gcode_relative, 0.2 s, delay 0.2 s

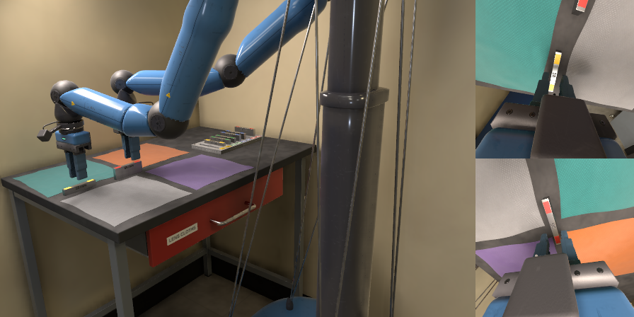R 526 170 863, -1 -1 -100, 100 -7 -1, 26. L 534 350 850, 0 0 -100, -100 -5 0, 24. Base. Camera -507 885 1210, 62 -73 -29, -77 -64 -3

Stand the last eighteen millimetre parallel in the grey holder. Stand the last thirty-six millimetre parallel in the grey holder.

T1 G91 G1 X0.1 Y3.2 Z-11.4 A0.1 B-0.1 C0.6 S26.4
T2 G91 G1 X-0.3 Y0.0 Z-10.0
